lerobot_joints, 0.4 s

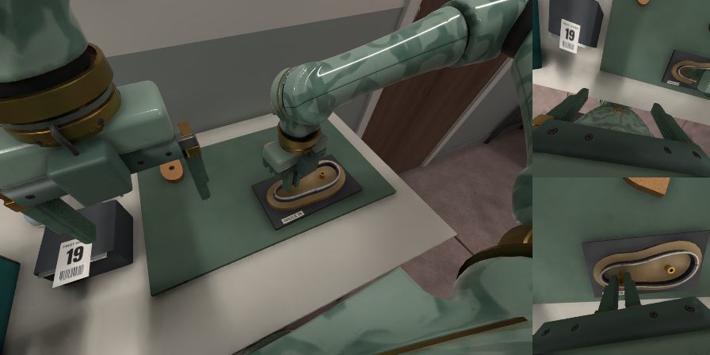R joints 119 50 -118 129 116 -86 93, 392 -206 66, 1 -1 -100, 14 -99 1, 11. L joints 133 19 -92 119 153 -100 128, 323 28 242, 0 0 -100, 0 -100 0, 110. Torso joints 285. Camera 155 -33 453, 55 -27 -79, -44 -90 0
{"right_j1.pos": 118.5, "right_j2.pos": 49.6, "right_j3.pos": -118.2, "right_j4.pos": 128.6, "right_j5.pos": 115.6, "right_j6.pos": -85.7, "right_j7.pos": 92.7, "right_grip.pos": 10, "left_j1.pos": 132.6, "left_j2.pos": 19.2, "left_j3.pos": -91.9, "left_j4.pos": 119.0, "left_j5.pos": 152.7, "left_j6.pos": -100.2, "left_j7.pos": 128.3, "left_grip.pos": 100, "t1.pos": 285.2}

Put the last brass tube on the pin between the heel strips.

{"right_j1.pos": 116.3, "right_j2.pos": 49.4, "right_j3.pos": -118.6, "right_j4.pos": 128.2, "right_j5.pos": 112.7, "right_j6.pos": -84.5, "right_j7.pos": 92.7, "right_grip.pos": 0, "left_j1.pos": 132.6, "left_j2.pos": 19.1, "left_j3.pos": -91.9, "left_j4.pos": 119.0, "left_j5.pos": 152.7, "left_j6.pos": -100.2, "left_j7.pos": 128.3, "left_grip.pos": 100, "t1.pos": 285.2}
